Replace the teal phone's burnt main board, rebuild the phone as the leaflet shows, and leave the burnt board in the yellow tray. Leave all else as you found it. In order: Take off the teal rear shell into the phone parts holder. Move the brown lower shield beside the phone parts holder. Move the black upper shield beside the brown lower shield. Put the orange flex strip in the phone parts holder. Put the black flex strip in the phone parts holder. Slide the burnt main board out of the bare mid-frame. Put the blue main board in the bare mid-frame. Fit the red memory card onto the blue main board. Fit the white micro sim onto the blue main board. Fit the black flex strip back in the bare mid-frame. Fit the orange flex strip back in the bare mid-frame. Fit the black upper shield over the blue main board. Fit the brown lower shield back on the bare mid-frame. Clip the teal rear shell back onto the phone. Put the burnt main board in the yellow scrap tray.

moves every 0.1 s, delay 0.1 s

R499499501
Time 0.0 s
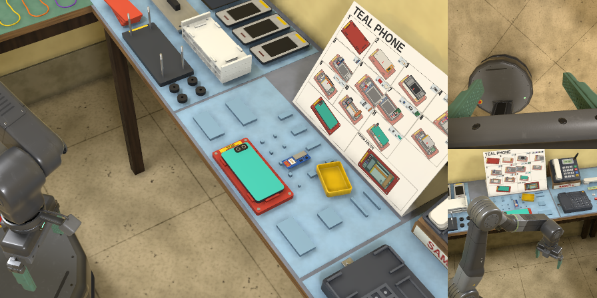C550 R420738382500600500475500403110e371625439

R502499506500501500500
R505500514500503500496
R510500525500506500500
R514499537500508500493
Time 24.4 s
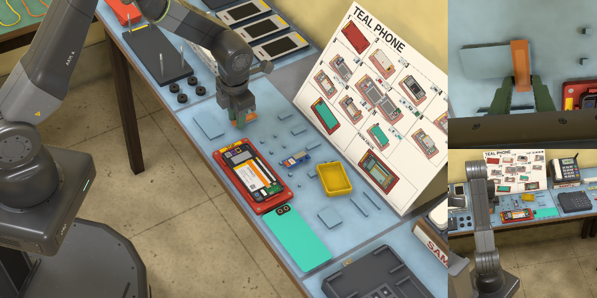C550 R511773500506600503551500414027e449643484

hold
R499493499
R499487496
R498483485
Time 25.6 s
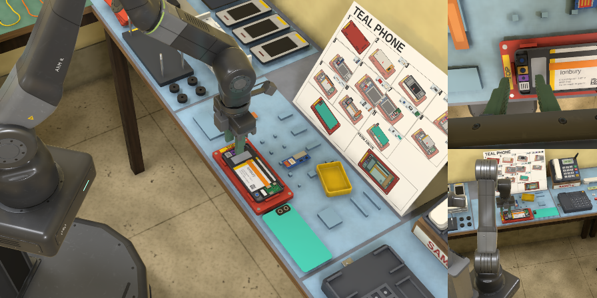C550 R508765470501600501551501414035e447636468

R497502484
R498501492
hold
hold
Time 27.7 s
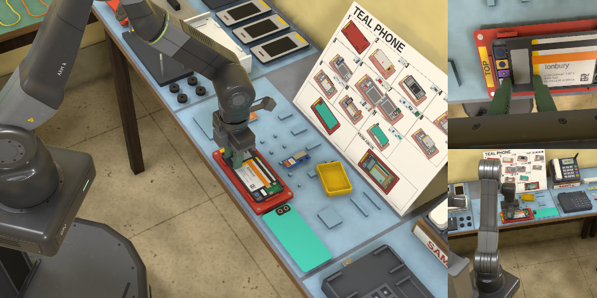C550 R508770465500600500551500414029e450638467

R503500493
R504500492
R505500492
hold
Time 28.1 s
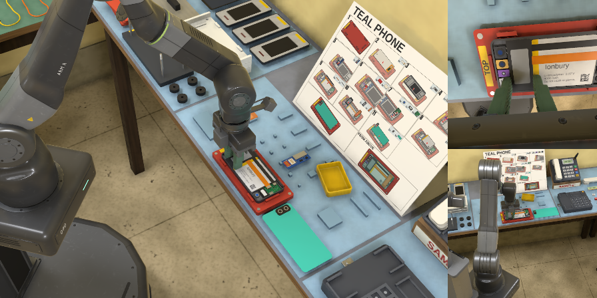C550 R508769465500600501551501414029e450638466

hold
R504501493
R503501493498502499500
hold
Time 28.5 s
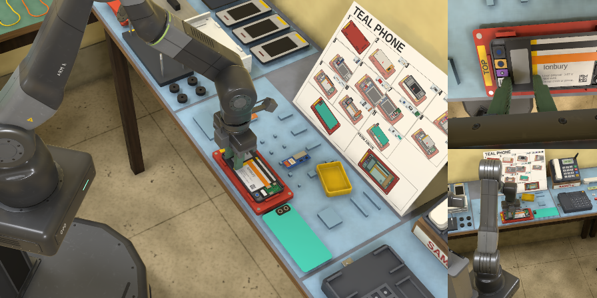C550 R508769465499600502552502415029e450638466

hold
hold
hold
hold
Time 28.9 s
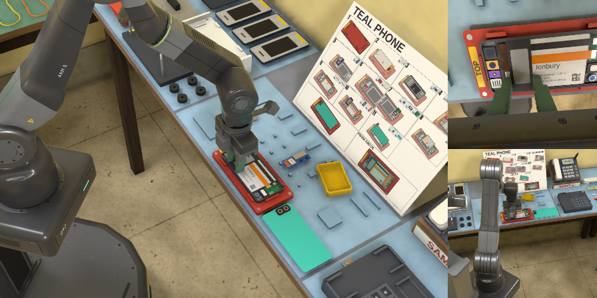C550 R509770462500600500550500414029e451639465

R497500505
R494501509
R495501507
R497501504500500500506
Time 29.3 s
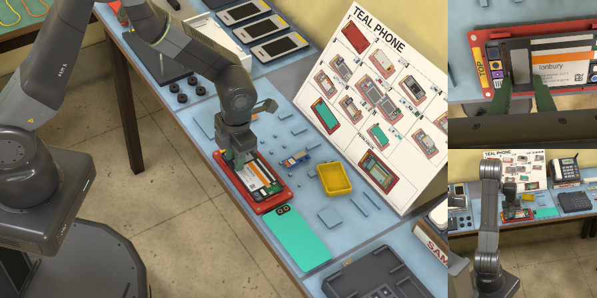C550 R508769465501600500550499414029e450638467

hold
R498500502501500500510
R498499501501500500507
R498497501
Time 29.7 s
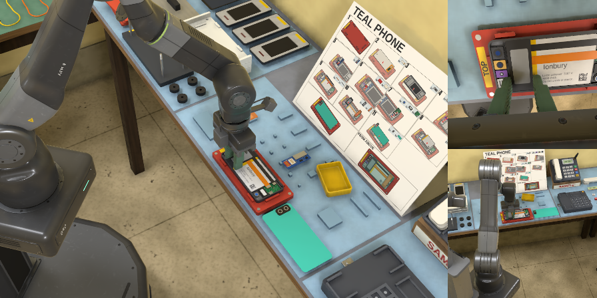C550 R508769465500600500550500414034e450638467

R499492500
R499488500
R499491500
R499496500
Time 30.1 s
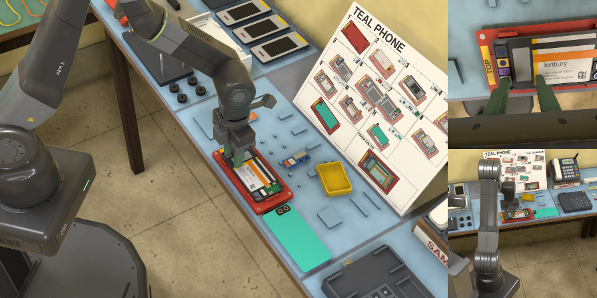C550 R508767466500600500550500414036e448637467

hold
R499499499
hold
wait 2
R499504500
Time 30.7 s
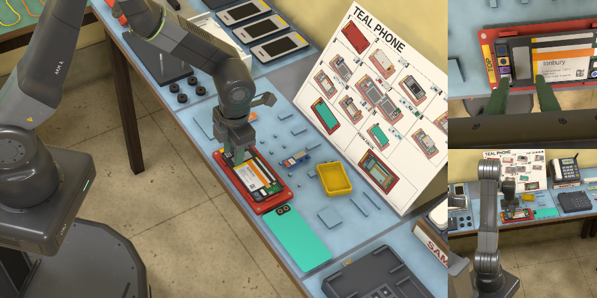C550 R508766465500600500550500414036e447636466

R499509500
R499510500
R499507500
hold
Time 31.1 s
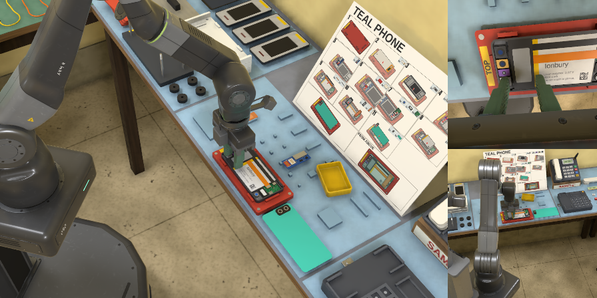C550 R508769466500600500550500414036e450638467

hold
R498502499500500500464
hold
hold
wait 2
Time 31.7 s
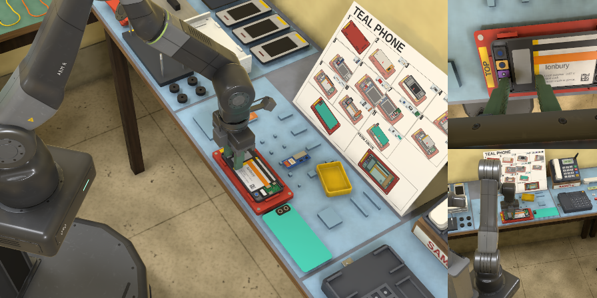C550 R508770466501600500550500414029e450638467

R499502500
hold
hold
R501501497
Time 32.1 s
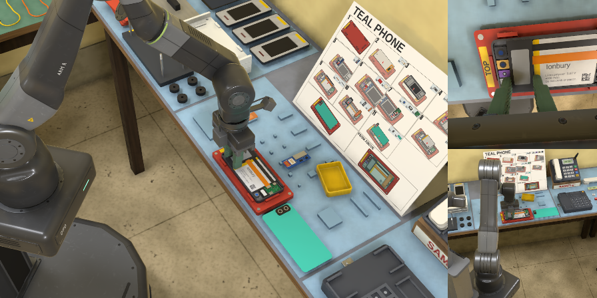C550 R508770466501600500550500414029e450638467

R502501495
R503501493
R504501492499500500500
hold
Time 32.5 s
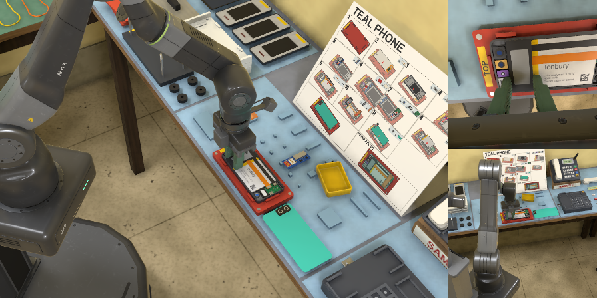C550 R508770465500600501551501414029e450638467

hold
hold
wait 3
R504501492
R505501491
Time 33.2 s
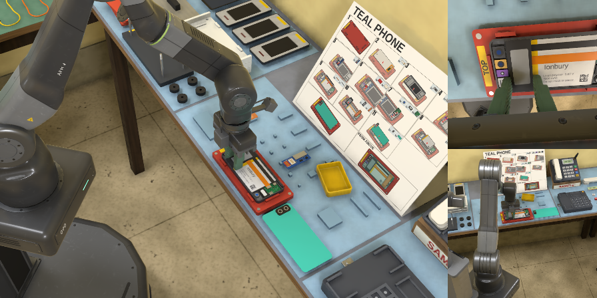C550 R508769465499600501552501414029e451639466

hold
hold
hold
hold
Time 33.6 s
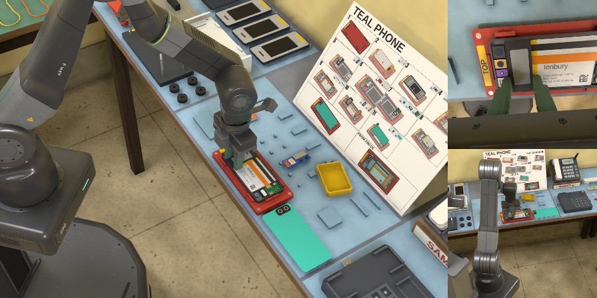C550 R509769463500600500551500414029e451639466

hold
R499501500500500500500
hold
hold
R496501505
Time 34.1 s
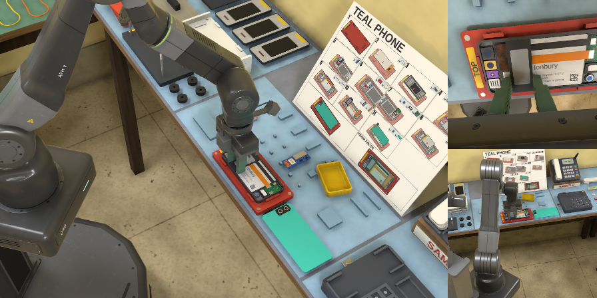C550 R509770462500600499550499414029e451639465

R494501509
R494501509
R495501506501500500505
hold
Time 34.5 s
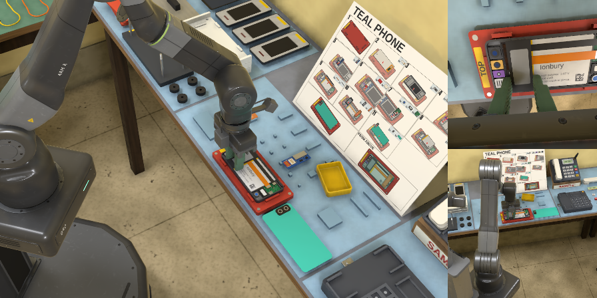C550 R508769465500600500550499414029e450638467

R497501502500500501510
R498500502500500501507
R498498501
R499492500
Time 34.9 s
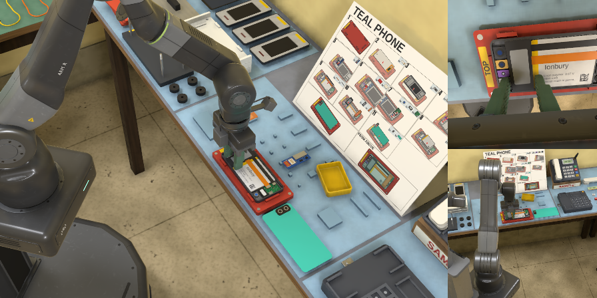C550 R508769466500600500550500414039e450638467

R499487500
R499490499
hold
hold
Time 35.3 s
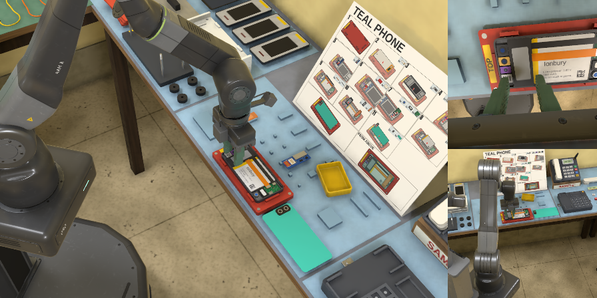C550 R507766466500600500550500414036e448637467

hold
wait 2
R499504500
R499509500
R499510500
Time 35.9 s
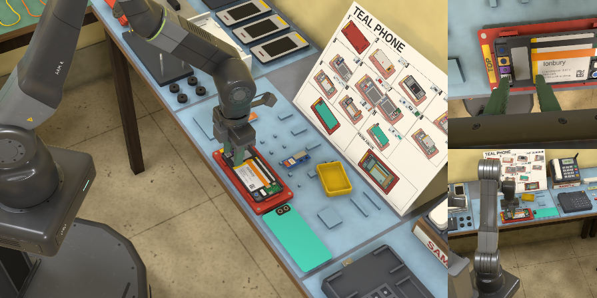C550 R508767466500600500550500414036e448637467

R499507500
R499504500
hold
R499502499500500500464
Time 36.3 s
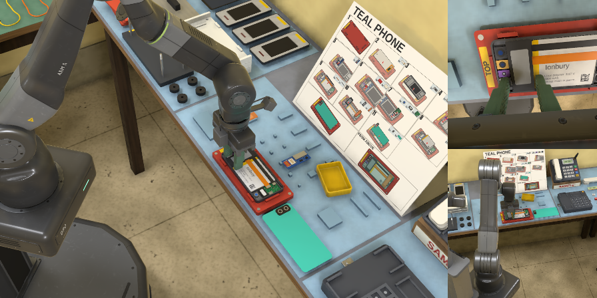C550 R508770466500600500550500414036e450638467

hold
hold
hold
hold
hold
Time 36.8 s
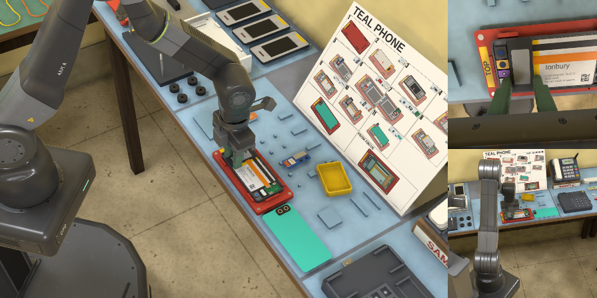C550 R508770466500600500550500414029e450638467

hold
hold
R500502497
R502502494
R503502493
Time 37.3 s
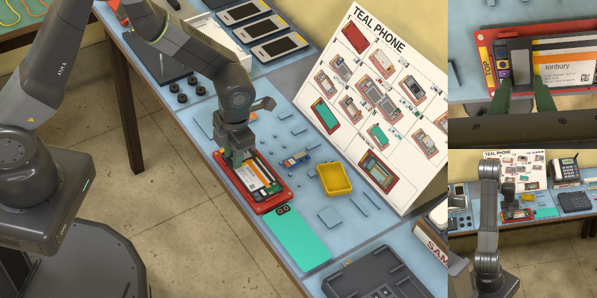C550 R508770465500600500550500414029e450638467

R504502492
hold
hold
hold
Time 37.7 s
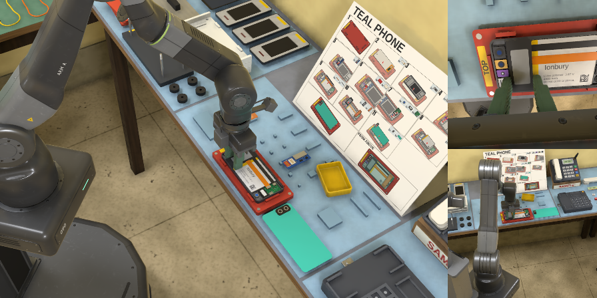C550 R508769465499600501551501414029e451639466

hold
hold
R504502492
R505502491
hold
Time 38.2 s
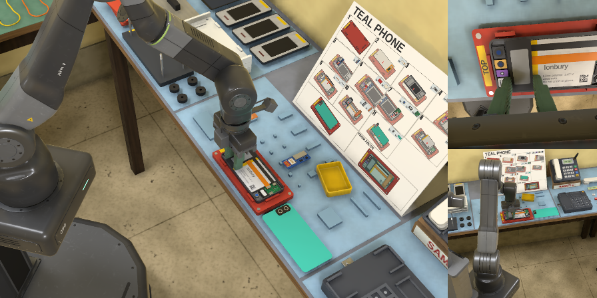C550 R508769465499600501552501414029e451639466

hold
hold
hold
hold
hold
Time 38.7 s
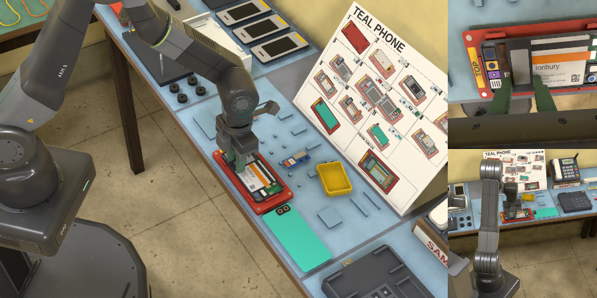C550 R509770462500600500550500414029e451639466

hold
R497502504
R494502508
R494502509
R495502506501500500505
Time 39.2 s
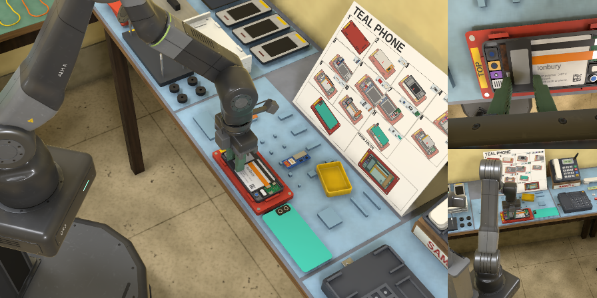C550 R509770464500600499550499413029e450639466

R496501504
R497501503500500500510
R498500502500500501507
R498498502
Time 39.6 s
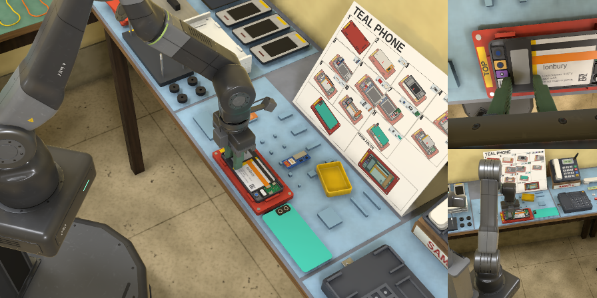C550 R508769465501600500550499413030e450638467

R498492501
R499487500
R499490499
hold
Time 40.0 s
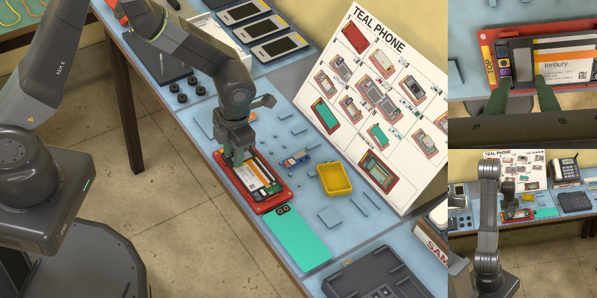C550 R508767466500600500550500413036e448637467

hold
hold
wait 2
R500503499500499499500
R500507498
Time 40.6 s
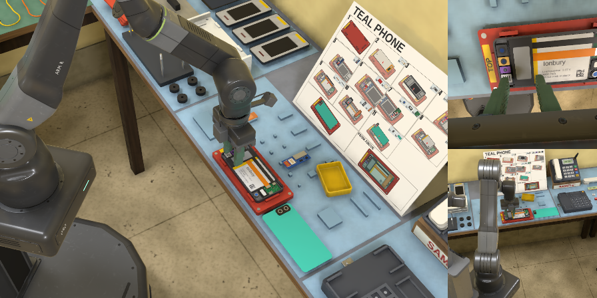C550 R508767465500600500551500414036e448637467

R500508498
R500506499
R499503500
hold
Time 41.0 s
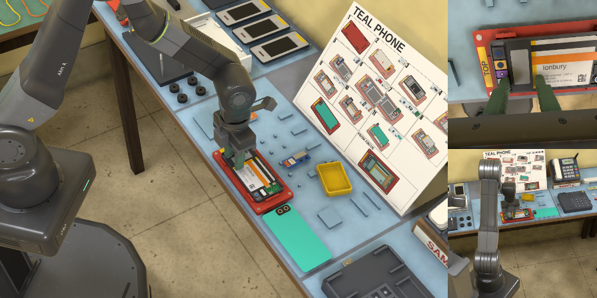C550 R508769465500600500551500414036e450638467

hold
R499500500500500500497
hold
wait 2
R499500499500500500497
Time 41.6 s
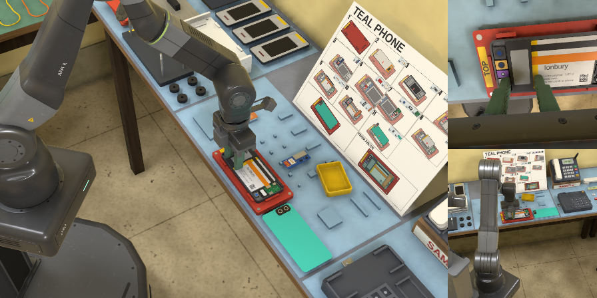C550 R508769465500600500551500414033e450638467

hold
R499500499500500500497
hold
hold
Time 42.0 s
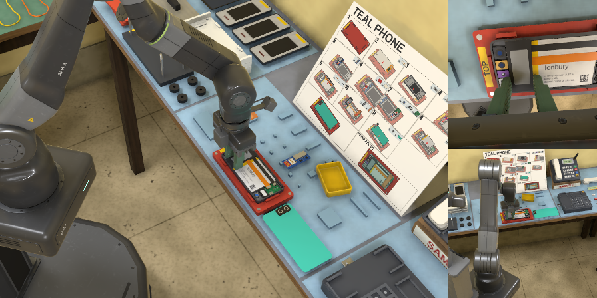C550 R508770465500600500551500414029e450638467

hold
R499496499
R499491501
R498489511
R497489524
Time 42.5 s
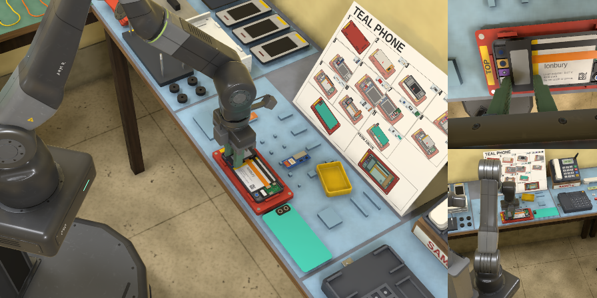C550 R508767467500600500551500414029e448637467

R496492537
R495495546
R494497550
R494499550
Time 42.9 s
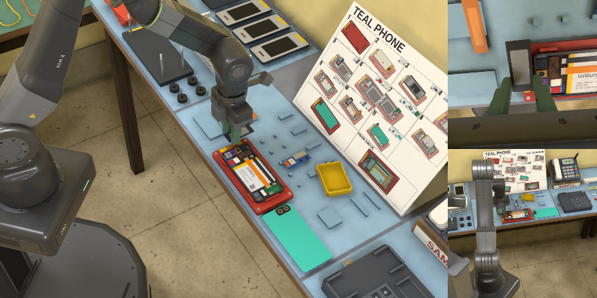C550 R506765483500600500551499414029e445637474

R494502546
R495506542
R496511537
R497514531
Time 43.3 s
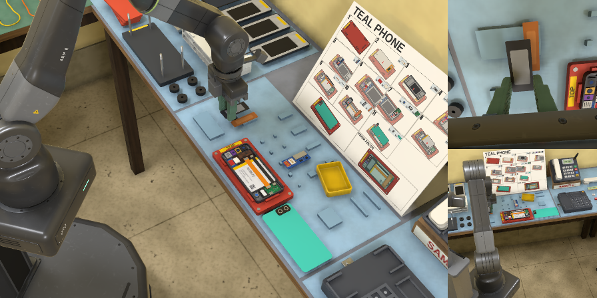C550 R504767505500600499551499414029e444640486

R497515518
R498512507501500500507
R499507501
hold
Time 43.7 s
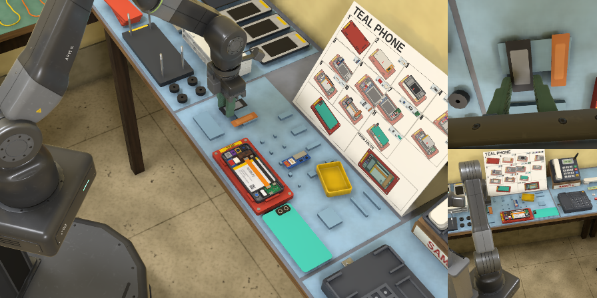C550 R504773510500600500551500414035e447644491

hold
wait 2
R499492498500500499500
R501484495500500499511
R505481483502500497500
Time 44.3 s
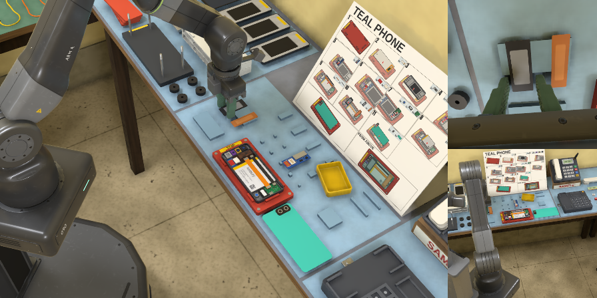C550 R504771510501600500551500414036e445642489

R510482470504500494527
R515484459506500491500
R518487454506500490540
R519493451506500490540
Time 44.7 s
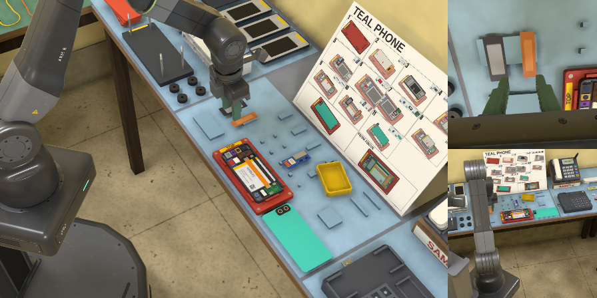C550 R509764496511599507551501414036e442636477

R518497450506500490540
R517499452506501490540
R516500455506501490535
R515503458505500491500
